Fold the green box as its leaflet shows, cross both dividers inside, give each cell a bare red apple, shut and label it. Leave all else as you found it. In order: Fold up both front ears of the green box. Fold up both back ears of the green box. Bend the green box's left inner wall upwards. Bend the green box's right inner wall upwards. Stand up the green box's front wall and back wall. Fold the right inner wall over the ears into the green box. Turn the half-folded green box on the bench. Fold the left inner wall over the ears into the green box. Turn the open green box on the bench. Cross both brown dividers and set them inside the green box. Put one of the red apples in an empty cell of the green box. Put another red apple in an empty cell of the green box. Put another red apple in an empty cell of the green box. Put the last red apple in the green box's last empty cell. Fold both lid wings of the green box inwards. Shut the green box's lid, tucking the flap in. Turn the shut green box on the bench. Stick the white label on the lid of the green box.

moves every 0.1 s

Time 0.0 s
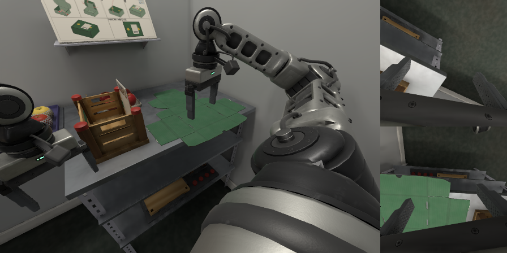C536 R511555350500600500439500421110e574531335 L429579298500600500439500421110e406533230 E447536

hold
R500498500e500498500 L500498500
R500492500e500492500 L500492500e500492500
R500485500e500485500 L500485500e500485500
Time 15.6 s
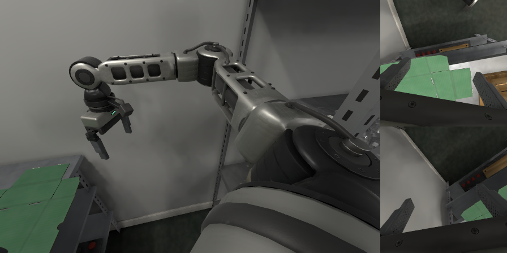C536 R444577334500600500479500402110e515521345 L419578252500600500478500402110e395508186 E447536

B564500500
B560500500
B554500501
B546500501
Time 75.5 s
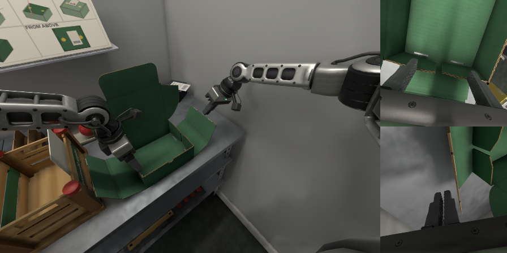C544 R517599372451587511425465444005e586532311 L453605318512599508562499421089e394520274 E489545

hold
hold
R493511498498501506516e501508499
R486520494496502513540e502519498
R484520492494502515540
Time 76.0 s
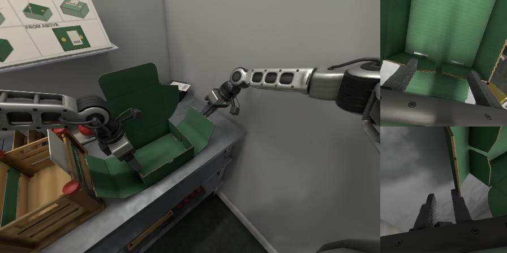C544 R515602371446584510427459445028e586536311 L453605318512599508562499421089e394520274 E489545

R483513491493502515533
R481511489492502515500
R479512487491502515500
R470509480492501513500
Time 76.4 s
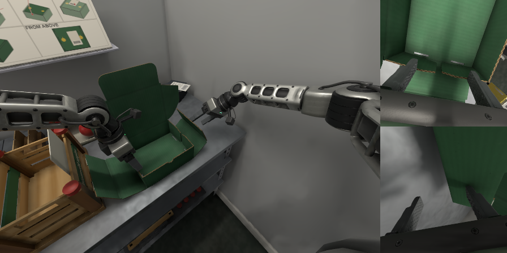C544 R507608365427568503439436454075e586546309 L453605318512599508562499422089e394520274 E489545

R463503474494501510490
R466495476498500503500e498496502
R474490483503500496489e498479506
R479490487507500490500e493470510
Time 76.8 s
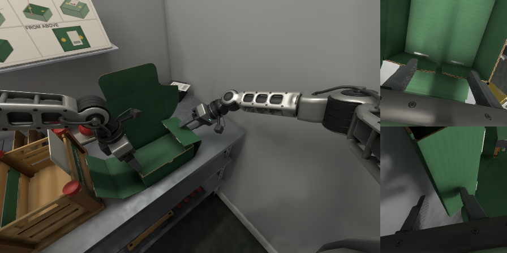C544 R495606357422562501444429457056e585546309 L453605318512599508562499422089e394521274 E489545

R481494488508500487492
R483498489509500486500
R486502490510500485496
R492505495511500485500
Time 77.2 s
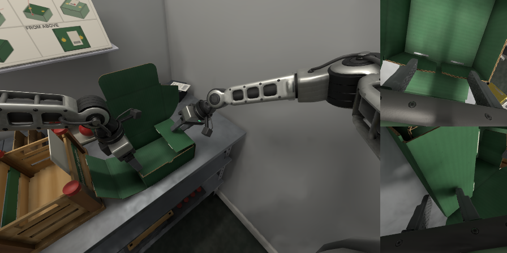C544 R487604351436576511431450448043e578530314 L453605318512599508562499422088e394521274 E489545

R497507499511500485500e470467506
R500512500510500484500e473480504
R500518500510500484500e475494504
R501522501511500484500e480507504
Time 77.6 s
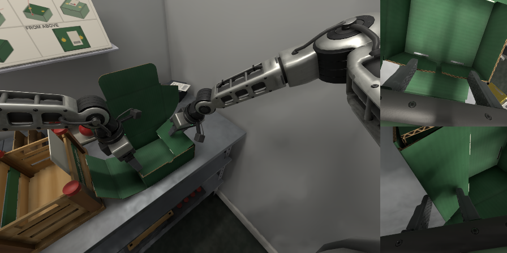C544 R486608350454585525423475442043e566520316 L453605318512599508562499422088e394521274 E489545

R503523504511500484500e486519504
R507522507512501484500e490522503
R510522510511501485500e489523503
R507523507507500491500e495522501
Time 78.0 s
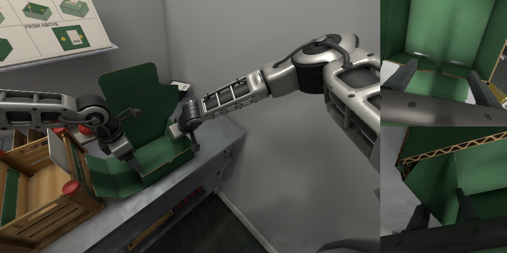C544 R488616352473588539420503440044e561528318 L453605318512599508562499421089e394521274 E489545

R506525505502501496496e499524500
R504523503500501498500e501522499
R504522504500501499494e500516499
hold
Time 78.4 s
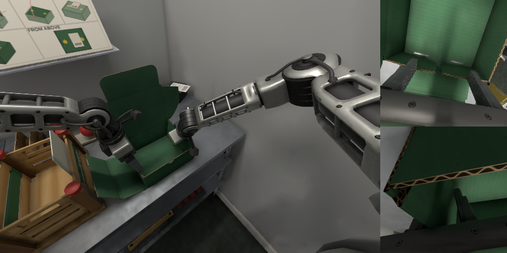C544 R488621352477588541420507440037e560534318 L453606319512599508562499421089e394521275 E489545

R504519504500500500492
R503511505
R504505505501500501478
R503503506
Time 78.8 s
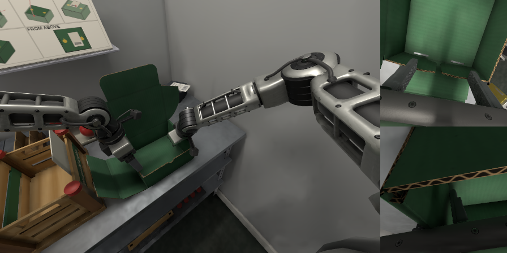C544 R488621352477589539421506440020e560533318 L453606318512599508562499421089e394521274 E489545

R504504506
hold
hold
hold
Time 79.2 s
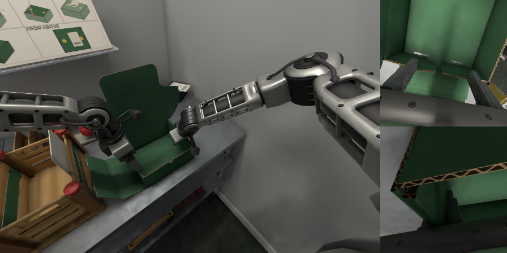C544 R489621352476589538421505439011e561533318 L453606318512599508562499421089e394521274 E489545

R501505504504501500525
hold
hold
hold
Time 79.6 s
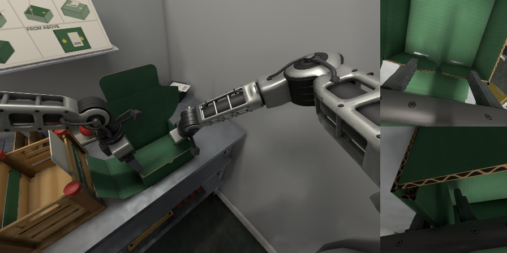C544 R489620352476588541420506440036e561533318 L453606318512599508562499421089e394521274 E489545

R503506504503500497500
R507504507506500492500
R509503509508501490500
R509503509507501492500
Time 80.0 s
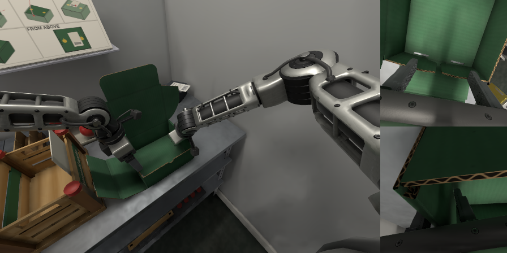C544 R491620353483588545421516440036e558532318 L453606318512599508562499421089e394521274 E489545

R507505507505500495500
R506509506
R505513505
R505518505
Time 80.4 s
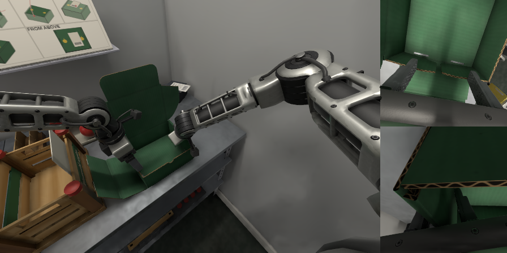C544 R491620354487586550423523441038e557533318 L453606318512599508562499421089e394521275 E489545

R506520505
hold
R504515504498501502500
R500509501494501508500e509504500
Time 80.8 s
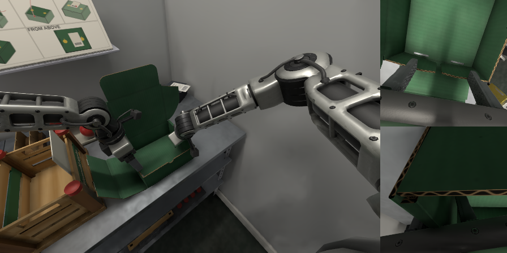C544 R491621354486587548422520440036e558533318 L453606318513599508562499421089e394521275 E489545

R499505501494501509500
R501504503498501506500
hold
hold
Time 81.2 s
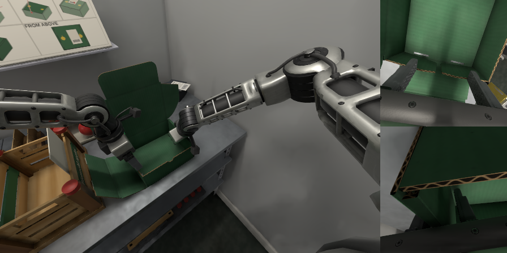C544 R490619353480588543420511441036e560531318 L453604318512599508562499421089e394520274 E489545

hold
R497502500496500505492
R493499497493500509471 L498506501
R493499498495500508500 L497491500e499492498
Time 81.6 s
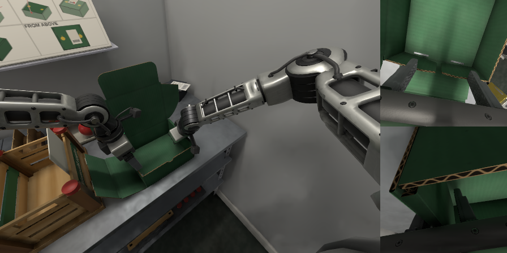C544 R489619352475589539420503440036e562532317 L453604318512599508562499421089e394520273 E489545

L496474498499501500497
R499499501 L496470496501507500500
L497479494503513501491
R501500504500498501496 L499487495504515502500
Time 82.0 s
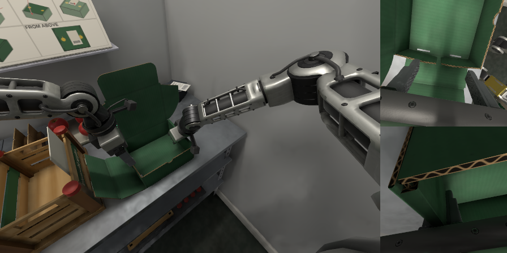C544 R488619352472588537420500440009e563532317 L451595316512599508554500416081e391515269 E489545

R503501509501496501500 L502489496504514503496
R504501512501493500500 L506490495504512503500
R504501513500492500500 L508490495505510503495
R503501515500490500500 L510492494504509503500
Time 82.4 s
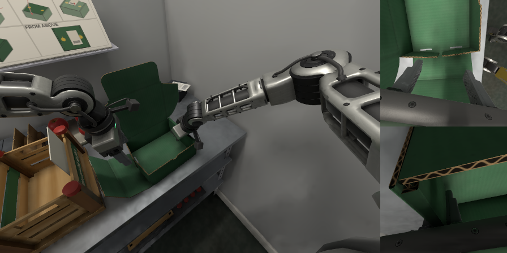C544 R489620356469588535425500433009e564532317 L453590314510599513538508408072e391513268 E489545

R503500517500489500500 L512492492504507503496
R503500518500488500500 L514493491504506503500
R502500518500488500500 L515495490505505504497
R501500519501487500500 L516497489505504505500
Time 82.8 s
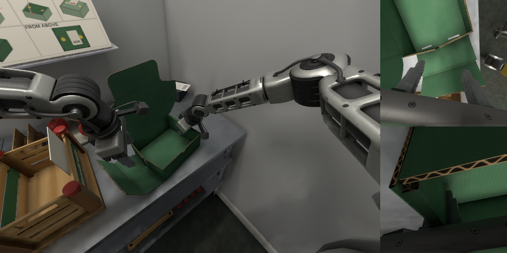C544 R491620363463588529438500422009e564534317 L459587310506598519528516405065e394509270 E489545

R501500518501486500500 L518498487505503505497e516488511
R501501517500485500500 L520499485505503505500e520488513
R501500517500485500500 L521500485505503505497e524490515
R500500516500486500500 L522501485505503506500
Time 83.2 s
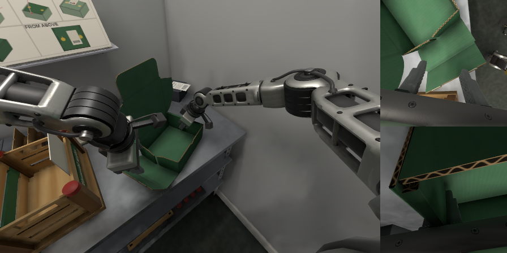C544 R491619371458588520456500410009e563541316 L467586304500597526522526406059e403504276 E489545

R499500514501487500500 L523502485505503506500
R499500512501487500500 L524504486504504506500
R499500511500488500500 L522506488504505506495
R499501510500490500500 L518511488506505508500
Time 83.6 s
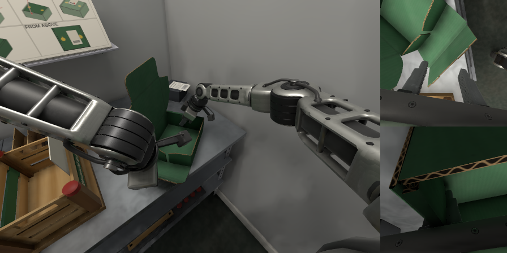C544 R491619377455588512474500404009e557547315 L477588298492594533513534407054e417502284 E489545

R499501507500492500523 L512517486508505509500
R499501503500495500500 L501524486510508510500
R500502502501498500522 L491528488511510510496
R501504506506500499500 L487530488510511510500
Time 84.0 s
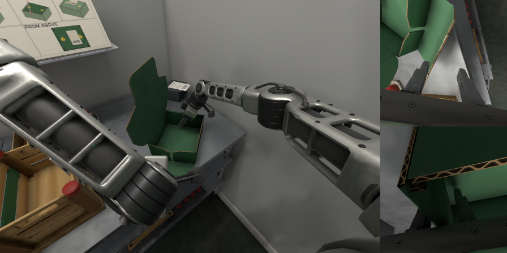C544 R490619379454588509482500402036e551549315 L478597292484587547497548412050e434507291 E489545

R502506510510500498500 L488528490509510510500e536521510
R502506507508500499500 L493518494506507506500
hold
hold
